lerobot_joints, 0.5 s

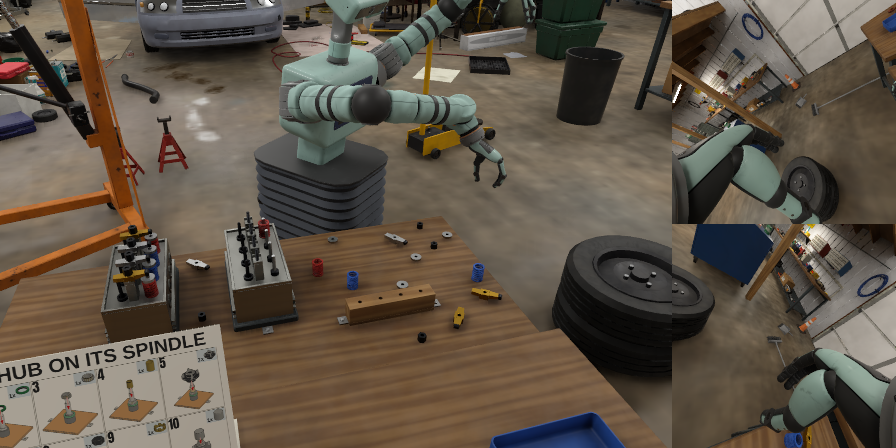R joints 108 45 -92 98 -137 77 -118, 574 -43 191, 0 0 -100, 100 4 0, 38, tips 12 14 105, 18 65 106, 3 65 105. L joints 128 88 -66 92 142 -124 79, 458 318 536, 0 0 -100, -100 0 0, 81, tips 13 10 103, 18 -89 104, 3 -90 105. Torso joints 215. Base. Camera 954 -1290 834, -49 69 -53, 82 57 -1
{"right_j1.pos": 107.8, "right_j2.pos": 44.6, "right_j3.pos": -92.5, "right_j4.pos": 97.7, "right_j5.pos": -137.2, "right_j6.pos": 77.4, "right_j7.pos": -118.1, "right_grip.pos": 47, "right_thumb_x.pos": 12.3, "right_thumb_y.pos": 14.0, "right_thumb_z.pos": 104.8, "right_index_x.pos": 17.6, "right_index_y.pos": 64.9, "right_index_z.pos": 105.8, "right_middle_x.pos": 3.0, "right_middle_y.pos": 64.8, "right_middle_z.pos": 105.4, "left_j1.pos": 127.8, "left_j2.pos": 87.8, "left_j3.pos": -66.4, "left_j4.pos": 92.1, "left_j5.pos": 141.8, "left_j6.pos": -124.4, "left_j7.pos": 78.9, "left_grip.pos": 100, "left_thumb_x.pos": 12.7, "left_thumb_y.pos": 10.3, "left_thumb_z.pos": 103.3, "left_index_x.pos": 17.8, "left_index_y.pos": -89.0, "left_index_z.pos": 104.3, "left_middle_x.pos": 3.5, "left_middle_y.pos": -89.5, "left_middle_z.pos": 105.2, "t1.pos": 215.5, "forward.pos": 0.0, "left.pos": 0.0, "turn_left.pos": 0.0}

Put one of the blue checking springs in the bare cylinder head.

{"right_j1.pos": 98.5, "right_j2.pos": 51.2, "right_j3.pos": -95.1, "right_j4.pos": 94.1, "right_j5.pos": -141.1, "right_j6.pos": 68.8, "right_j7.pos": -116.2, "right_grip.pos": 48, "right_thumb_x.pos": 12.5, "right_thumb_y.pos": 12.9, "right_thumb_z.pos": 104.8, "right_index_x.pos": 17.5, "right_index_y.pos": 65.0, "right_index_z.pos": 105.7, "right_middle_x.pos": 3.0, "right_middle_y.pos": 64.9, "right_middle_z.pos": 105.4, "left_j1.pos": 127.8, "left_j2.pos": 87.8, "left_j3.pos": -66.4, "left_j4.pos": 92.1, "left_j5.pos": 141.9, "left_j6.pos": -124.5, "left_j7.pos": 78.8, "left_grip.pos": 100, "left_thumb_x.pos": 12.7, "left_thumb_y.pos": 10.3, "left_thumb_z.pos": 103.3, "left_index_x.pos": 17.8, "left_index_y.pos": -89.0, "left_index_z.pos": 104.3, "left_middle_x.pos": 3.5, "left_middle_y.pos": -89.5, "left_middle_z.pos": 105.2, "t1.pos": 215.5, "forward.pos": 0.0, "left.pos": 0.1, "turn_left.pos": 0.0}
